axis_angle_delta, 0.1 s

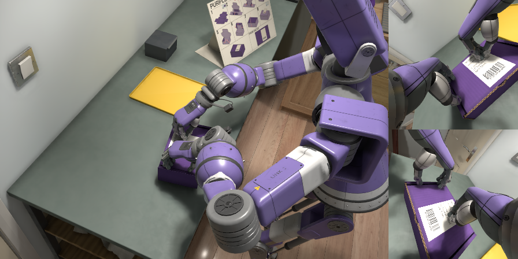R 443 64 89, 2 5 -100, 69 72 5, 0, tips 14 45 122, 22 51 125, 3 49 124, -12 51 122. L 411 180 90, 3 0 -100, -100 7 -3, 47, tips 14 -16 124, 21 -78 125, 4 -78 125, -13 -78 122. Base. Camera 214 795 994, 17 -64 -75, -93 -35 8

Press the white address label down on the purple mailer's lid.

right position: 2.5 0.3 -0.1; rotation: -0.64 -0.54 -0.54 0.3; thumb: 0.0 -0.2 0.0; index: -0.1 0.0 0.0; middle: 0.0 0.1 0.1; ring: 0.0 0.1 0.0
left position: 0.0 0.1 -1.0; rotation: -0.40 -0.91 -0.14 0.7; gripper: 4.6; thumb: 0.6 -0.1 0.2; index: 0.0 0.0 0.0; middle: 0.0 0.0 0.0; ring: 0.0 0.0 0.0
base: 0.0 0.0 0.0
